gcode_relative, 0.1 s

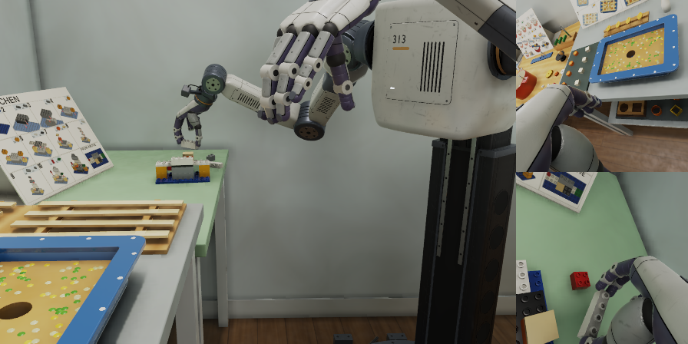R 294 -707 861, -1 -1 -100, 31 -95 0, 58, tips 15 10 124, 24 83 125, 6 83 125, -10 41 57, -22 41 51. L 592 199 1085, 0 0 -100, -100 0 0, 96, tips 15 12 123, 21 -106 124, 4 -106 125, -13 -107 122, -28 -104 102. Base. Camera 941 592 1150, -55 -79 -26, -82 58 -1

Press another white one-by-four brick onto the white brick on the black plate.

T1 G91 G1 X8.4 Y9.4 Z4.8 A0.5 B0.1 C6.1 S43.3
